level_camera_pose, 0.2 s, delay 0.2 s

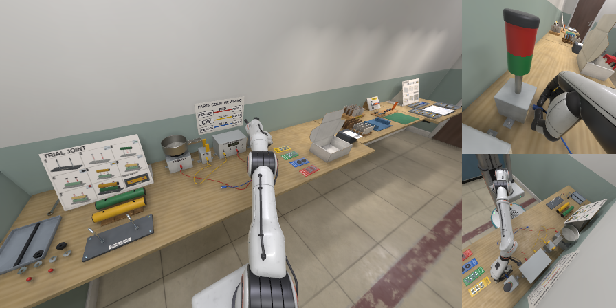R 213 667 984, -15 94 32, 91 0 42, 0, tips 23 52 155, 26 79 157, 9 64 89, -14 61 79, -31 59 72. Base. Camera 707, 0 61 80, 100 0 0
R553667496485594532591500542000t500500500i500500500m500500500r500500500l500500500 B500500500

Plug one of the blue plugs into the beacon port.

R553667497485593532591500542000t503515492i503485491l501500500
